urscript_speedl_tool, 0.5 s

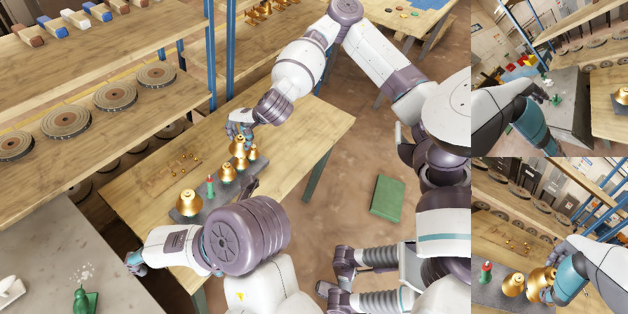R 36 756 703, 0 100 1, -63 0 78, 47, tips 21 23 153, 34 89 154, 8 91 155. L -90 554 188, 0 100 1, 99 0 -10, 119, tips 21 14 152, 30 -130 154, 6 -130 154. Base. Camera 992, 2 77 64, 100 -3 0

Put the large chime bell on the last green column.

speedl(in_tool([0.225, -0.023, -0.001, 0.01, 0.00, -0.22]), a=5) # right
rq_move(186) # right
set_thumb([0.000, 0.000, 0.000]) # right
set_index([0.000, 0.000, 0.000]) # right
set_middle([0.000, 0.000, 0.000]) # right
speedl(in_tool([0.000, 0.000, 0.000, 0.00, 0.00, 0.00]), a=5) # left
rq_move(0) # left
set_thumb([0.000, 0.000, 0.000]) # left
set_index([0.000, 0.000, 0.000]) # left
set_middle([0.000, 0.000, 0.000]) # left
set_base([0.000, 0.000, 0.000])
